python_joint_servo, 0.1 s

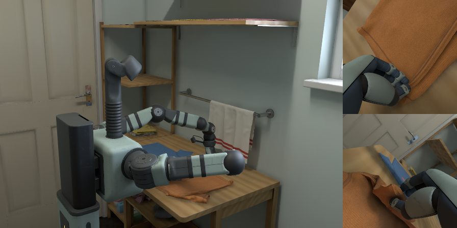R joints 105 43 58 126 4 -7 -97, 367 26 45, 1 45 -89, 2 89 45, 0, tips 14 39 102, 17 51 106, 3 49 105, -11 45 102. L joints 113 -8 29 49 31 -58 -94, 592 59 31, -4 47 -88, -8 88 47, 0, tips 14 -37 102, 18 -49 105, 4 -47 104, -10 -45 102. Torso joints 566. Base. Camera -488 -1143 726, 56 79 -25, 82 -58 1
right.servo_j([1.831, 0.755, 1.021, 2.196, 0.062, -0.123, -1.702])
right.gripper.move(0.000)
right.move_thumb(0.014, 0.039, 0.102)
right.move_index(0.017, 0.051, 0.106)
right.move_middle(0.003, 0.049, 0.105)
right.move_ring(-0.011, 0.045, 0.102)
left.servo_j([1.979, -0.145, 0.511, 0.857, 0.536, -1.021, -1.632])
left.gripper.move(0.000)
left.move_thumb(0.014, -0.037, 0.102)
left.move_index(0.018, -0.049, 0.105)
left.move_middle(0.004, -0.047, 0.104)
left.move_ring(-0.010, -0.045, 0.102)
torso.move(0.566)
base.move(0.000, 0.000, 0.000)

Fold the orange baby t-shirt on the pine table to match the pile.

right.servo_j([1.799, 0.777, 1.006, 2.180, 0.031, -0.166, -1.746])
right.move_thumb(0.015, 0.051, 0.095)
right.move_index(0.017, 0.037, 0.100)
right.move_middle(0.004, 0.045, 0.103)
left.servo_j([1.964, -0.185, 0.477, 0.818, 0.541, -1.046, -1.625])
left.gripper.move(0.001)
left.move_thumb(0.016, -0.051, 0.095)
left.move_index(0.017, -0.038, 0.101)
left.move_middle(0.004, -0.043, 0.102)
